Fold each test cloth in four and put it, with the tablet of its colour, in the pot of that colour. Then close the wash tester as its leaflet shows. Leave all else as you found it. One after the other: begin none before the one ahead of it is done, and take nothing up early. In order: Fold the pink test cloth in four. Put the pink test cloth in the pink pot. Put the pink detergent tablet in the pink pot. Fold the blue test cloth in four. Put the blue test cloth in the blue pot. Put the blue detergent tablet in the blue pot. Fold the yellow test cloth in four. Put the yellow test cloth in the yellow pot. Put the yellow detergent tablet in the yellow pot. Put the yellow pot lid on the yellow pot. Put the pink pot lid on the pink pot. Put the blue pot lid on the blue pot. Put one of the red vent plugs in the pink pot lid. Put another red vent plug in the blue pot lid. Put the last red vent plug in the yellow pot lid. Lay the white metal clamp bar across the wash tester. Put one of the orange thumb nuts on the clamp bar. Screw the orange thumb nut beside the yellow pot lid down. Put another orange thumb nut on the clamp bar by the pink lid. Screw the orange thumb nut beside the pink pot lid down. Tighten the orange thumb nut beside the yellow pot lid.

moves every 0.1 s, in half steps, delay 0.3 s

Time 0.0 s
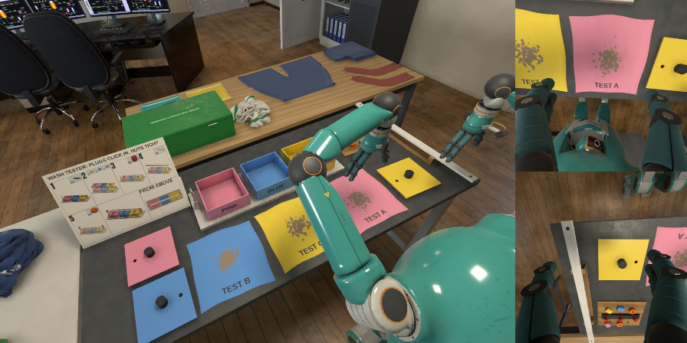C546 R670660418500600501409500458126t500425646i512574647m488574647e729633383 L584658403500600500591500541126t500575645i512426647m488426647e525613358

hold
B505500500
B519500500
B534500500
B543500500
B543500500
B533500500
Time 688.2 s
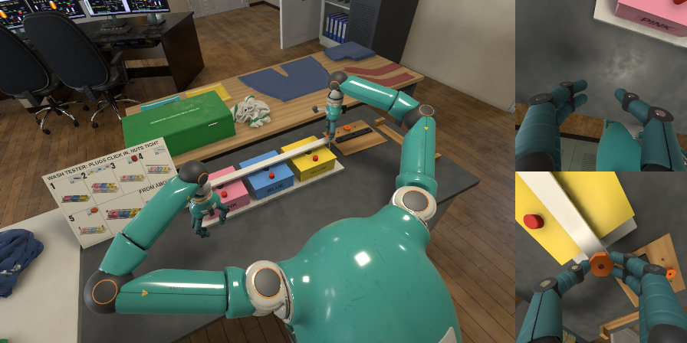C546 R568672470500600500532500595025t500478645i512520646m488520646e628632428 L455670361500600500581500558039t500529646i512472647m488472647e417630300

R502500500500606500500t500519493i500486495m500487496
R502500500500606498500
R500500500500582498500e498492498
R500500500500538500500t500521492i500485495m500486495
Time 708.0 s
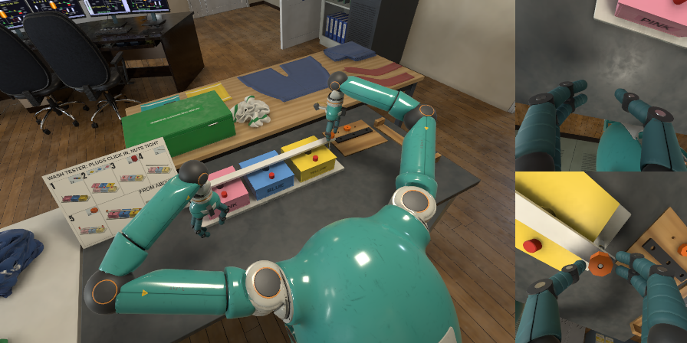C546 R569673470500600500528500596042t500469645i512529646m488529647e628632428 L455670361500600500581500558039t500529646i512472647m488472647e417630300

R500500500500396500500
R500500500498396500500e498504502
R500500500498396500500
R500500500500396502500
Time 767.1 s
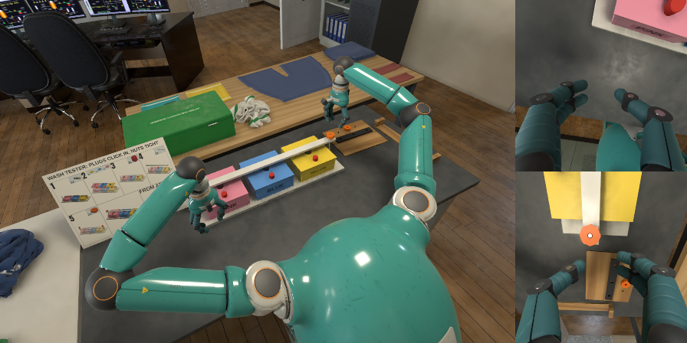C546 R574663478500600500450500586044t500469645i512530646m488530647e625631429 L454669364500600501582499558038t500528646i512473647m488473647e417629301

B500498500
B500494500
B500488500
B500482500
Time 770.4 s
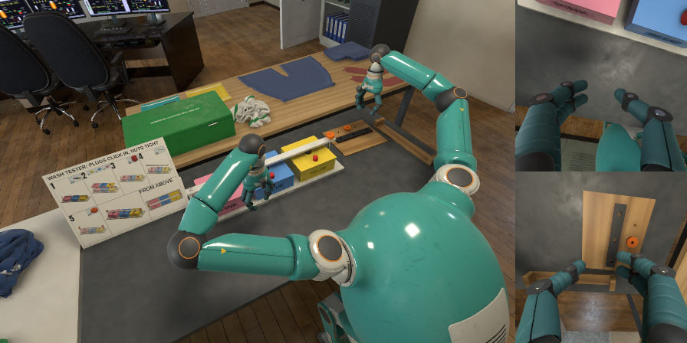C546 R612663497500600500448500586044t500469645i512530646m488530647e662631448 L492669382500600500581500558038t500528646i512473647m488473647e455629320

R489506522500470500500
R489508525500466500500
R491510526500464500500
R489512525502464500500
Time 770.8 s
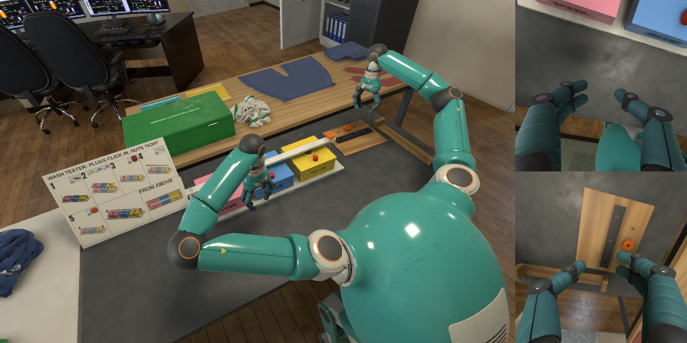C546 R611664500500600499435501576044t500469645i512530646m488530647e658631449 L492669382500600500581500558038t500528646i512473647m488473647e455629320

R489516523502464500500
R491520524500464500500
R491522522500466500500
R491522520500466500500
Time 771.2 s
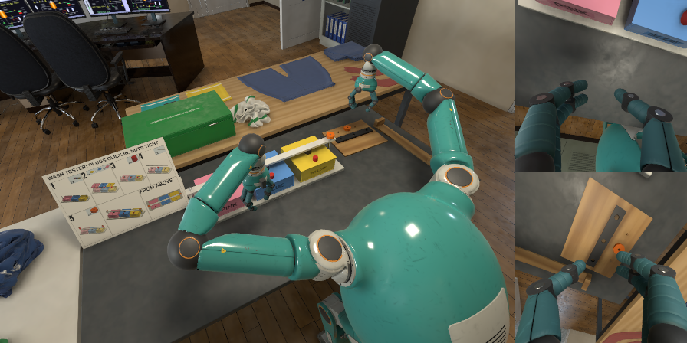C546 R608666506500600500417500555044t500469645i512530646m488530647e653633451 L492669382500600500581500558038t500528646i512473647m488473647e455629320

R491524520500464500500
R491526520500464500500
R491528520500464500500
R493530518502464500500
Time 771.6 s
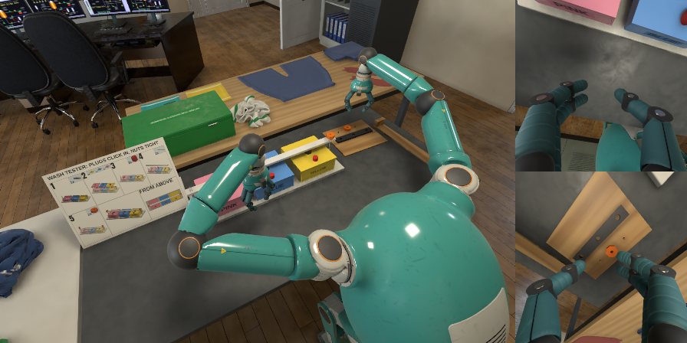C546 R606671510500600499405500531044t500469645i512530646m488530647e648635453 L492669382500600500581500558038t500528646i512473647m488473647e455629320

R493532516502464500500e488506505
R493534516500464500500
R493536516500466502500
R493544514500466500500
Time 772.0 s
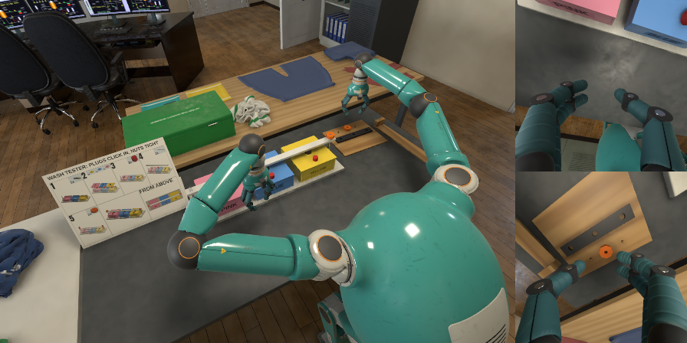C546 R604678514500600500400500504044t500469645i512530646m488530647e644638454 L492669382500600500581500558038t500528646i512473647m488473647e455629320

R495546512500468500500
R496548510500472500500
R496536506500482500500
R498524504500490500500
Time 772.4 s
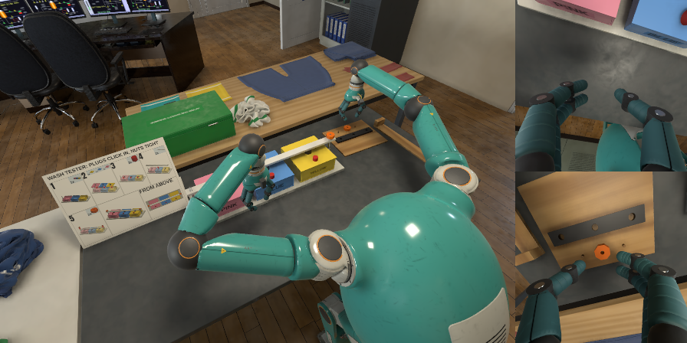C546 R603687517500600500402500478044t500469645i512530646m488530647e641642455 L492669382500600500581500558038t500528646i512473647m488473647e455629320

R500510502502494500500
hold
hold
hold
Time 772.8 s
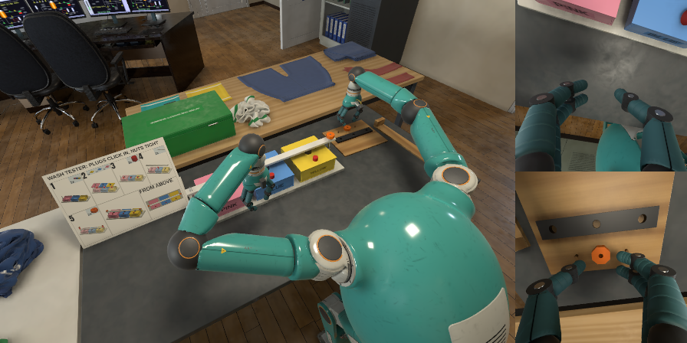C546 R602693519500600500405500469044t500469645i512530646m488530647e641645455 L492669382500600500581500558038t500528646i512473647m488473647e455629320

hold
R500506500
R500512500t500501500i500499500m500499500
R502520500m500499500
R502526500
R500532500
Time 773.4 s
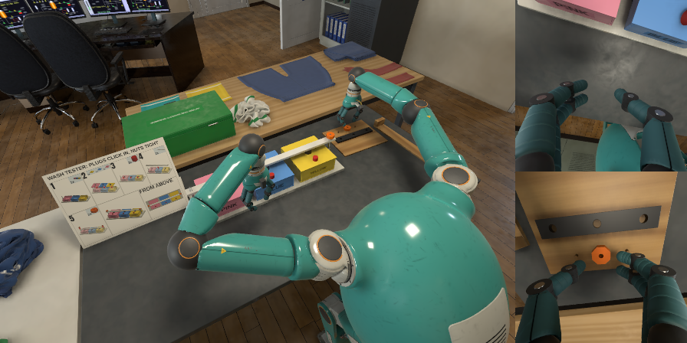C546 R602694519500600500405500469044t500469645i512530646m488530647e641646455 L492669382500600500581500558038t500528646i512473647m488473647e455629320

R500530502
R500522500
R500516500
hold
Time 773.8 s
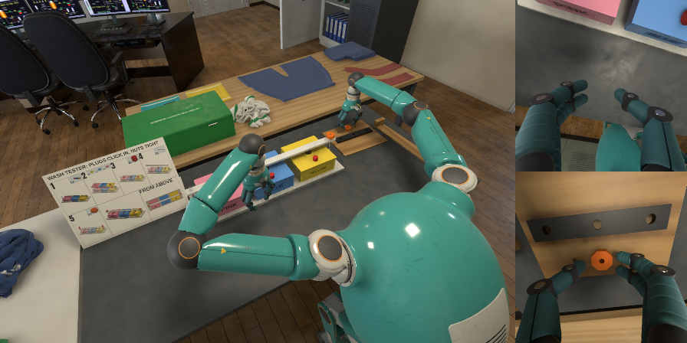C546 R603699519500600500405500469043t500469645i512529646m488529647e642649456 L492669382500600500581500558038t500528646i512473647m488473647e455629320

hold
Rt500504500i500496500m500496500
Rt500505500i500495500m500495500
Rt500505500m500495500
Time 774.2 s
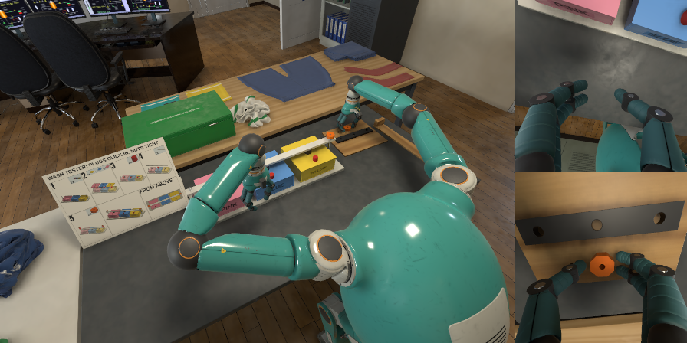C546 R603702519500600500405500469043t500469645i512529646m488529647e643650456 L492669382500600500581500558038t500528646i512473647m488473647e455629320

Rt500505500i500495500m500495500
Rt500505500i500495500m500495500
Rt500505500i500495500m500495500
Rt500503499i500498499m500497499
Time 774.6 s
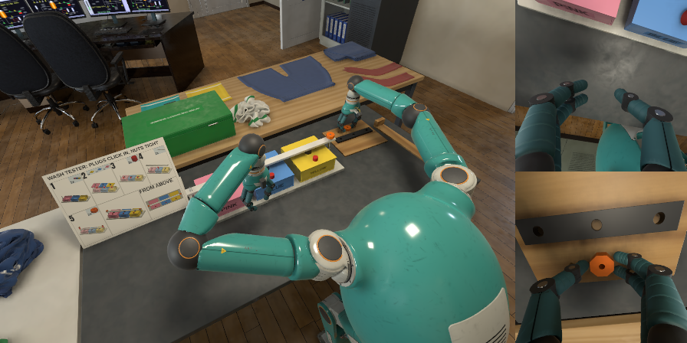C546 R603702519500600500405500469033t500474645i512525646m488524647e643650456 L492669382500600500581500558038t500528646i512473647m488473647e455629320

Rt500511496i500492497m500492497
Rt500519492i500486495m500486495
Rt500521491i500484495m500484494
Rt500521492i500484495
Rt500520492m500484494
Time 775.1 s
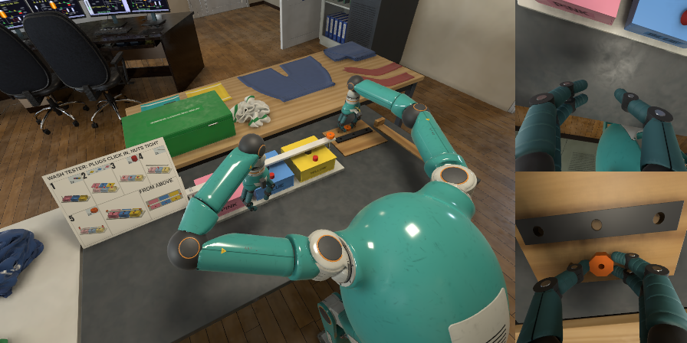C546 R603702519500600500405500469027t500478645i512522646m488521646e643650456 L492669382500600500581500558038t500528646i512473647m488473647e455629320

hold
hold
R500496500
R500490500
R500484500
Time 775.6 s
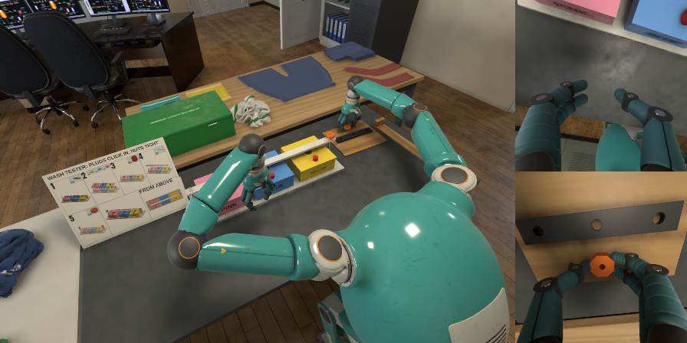C546 R603702519500600500405500469025t500479645i512522646m488521646e643650456 L492669382500600500581500558038t500528646i512473647m488473647e455629320

R500482500
R500476500
R500474500
R498476498500498500500
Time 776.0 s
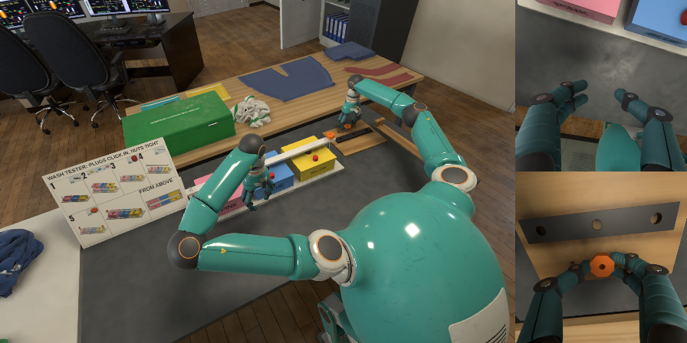C546 R603700519500600500405500469025t500479645i512522646m488521646e643649456 L492669382500600500581500558038t500528646i512473647m488473647e455629320

R498480496500492500500
R500472490498484500500
R499460484498478500500e512476497
R493450476500472500500e516470493
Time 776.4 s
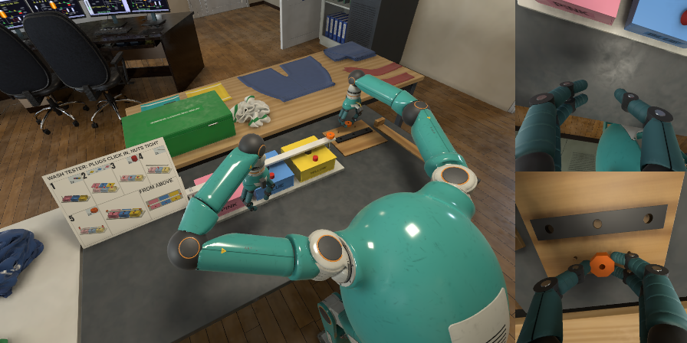C546 R602695518500600500406500467025t500479645i512522646m488521646e642646455 L492669382500600500581500558038t500528646i512473647m488473647e455629320

R491446472500468500500e516472493
R489448469500468500500e512474495
R488450467498468500500
R486454465498468500500
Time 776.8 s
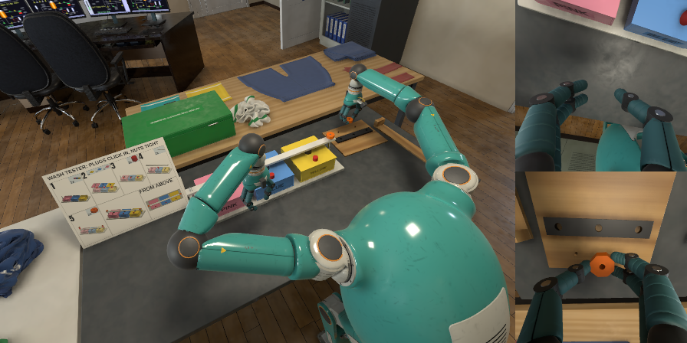C546 R602686514500600500413500451025t500479645i512522646m488521646e645641454 L492669382500600500581500558038t500528646i512473647m488473647e455629320

R484458463500466500500
R482462457500466500500
R478464453498468502500
R472464449498468502500
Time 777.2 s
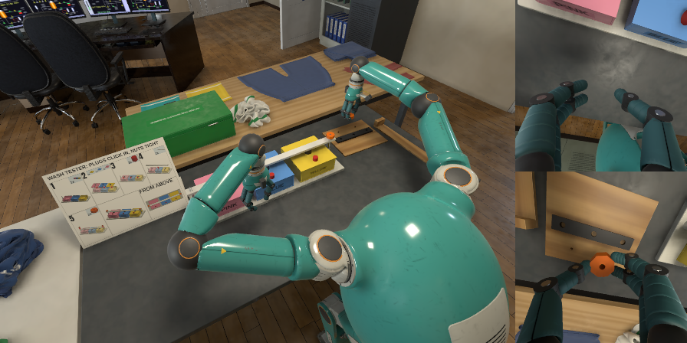C546 R599675507500600500428500431025t500479645i512522646m488521646e648636453 L492669382500600500581500558038t500528646i512473647m488473647e455629320

R471466447498468500500
R467470442500466500500e498480496
R461474444500466500500e494470492
R458480448498468500500e488476493
